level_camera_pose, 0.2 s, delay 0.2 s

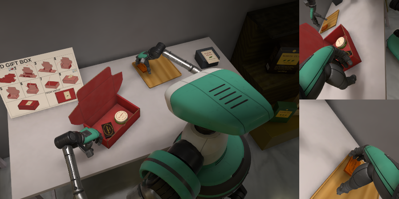R -24 1087 1105, 0 100 0, -70 0 72, 92, tips 15 -6 125, 21 100 126, 4 100 125, -13 100 122, -28 100 104. L -237 1051 556, 0 100 1, -57 0 -82, 28, tips 15 -25 124, 21 -68 125, 4 -69 126, -13 -69 122, -27 -70 109. Base. Camera 1174, 1 78 62, 100 -1 0
R494772526500600500430500572092t500500500i500500500m500500500r500500500l500500500 L441763389500600501443500418028t500500500i500500500m500500500r500500500l500500500 B500500500

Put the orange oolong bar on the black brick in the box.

R492774546500600501441500581092i500501500
